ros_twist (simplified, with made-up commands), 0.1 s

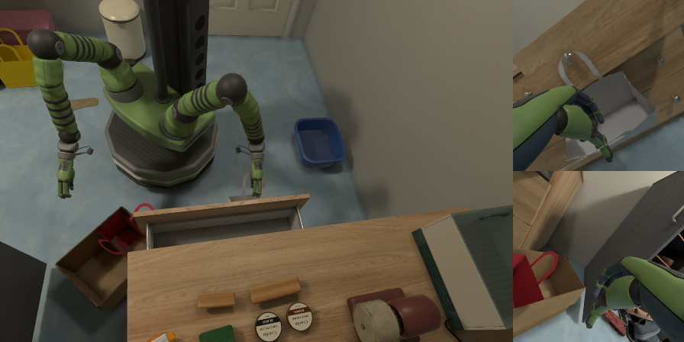R 595 28 429, 35 12 -93, 77 52 36, 32, tips 15 17 147, 23 64 144, 6 64 144. L 101 670 489, 28 27 -92, -65 -65 -39, 45, tips 15 -11 146, 23 -71 144, 6 -72 144. Camera 718 834 1783, -47 -14 -87, -56 81 17

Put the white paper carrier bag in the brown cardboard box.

right_twist: {linear: {x: 0.000, y: 0.000, z: 0.000}, angular: {x: 0.00, y: 0.00, z: 0.00}}
right_gripper: {position: 0.032}
right_thumb: {thumb_x: 0.000, thumb_y: 0.000, thumb_z: 0.000}
right_index: {index_x: 0.000, index_y: 0.000, index_z: 0.000}
right_middle: {middle_x: 0.000, middle_y: 0.000, middle_z: 0.000}
left_twist: {linear: {x: 0.048, y: 0.039, z: -0.108}, angular: {x: 0.00, y: 0.00, z: 0.00}}
left_gripper: {position: 0.045}
left_thumb: {thumb_x: 0.000, thumb_y: 0.000, thumb_z: 0.000}
left_index: {index_x: 0.000, index_y: 0.000, index_z: 0.000}
left_middle: {middle_x: 0.000, middle_y: 0.000, middle_z: 0.000}
